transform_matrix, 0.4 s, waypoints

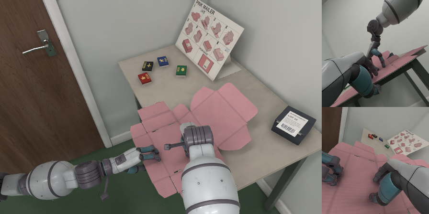R 778 -13 24, 1 2 -100, 62 79 2, 40, tips 21 28 153, 30 88 154, 6 88 154. L 632 38 4, 71 -17 -68, -66 17 -73, 32, tips 22 -32 153, 30 -84 155, 6 -84 154. Base. Camera 390 -424 864, 39 57 -72, 78 -62 -7
right matrix: -0.786 0.618 0.010 0.778 0.618 0.786 0.021 -0.013 0.005 0.023 -1.000 0.024; gripper: 0.040; thumb: 0.021 0.028 0.153; index: 0.030 0.088 0.154; middle: 0.006 0.088 0.154
left matrix: -0.245 -0.656 0.714 0.632 -0.970 0.171 -0.175 0.038 -0.007 -0.735 -0.678 0.004; gripper: 0.032; thumb: 0.022 -0.032 0.153; index: 0.030 -0.084 0.155; middle: 0.006 -0.084 0.154
base: 0.000 0.000 0.000

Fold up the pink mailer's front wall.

right matrix: -0.788 0.615 0.010 0.778 0.615 0.788 0.021 -0.012 0.005 0.023 -1.000 0.017
left matrix: -0.244 -0.657 0.713 0.634 -0.970 0.171 -0.173 0.041 -0.008 -0.734 -0.679 0.005
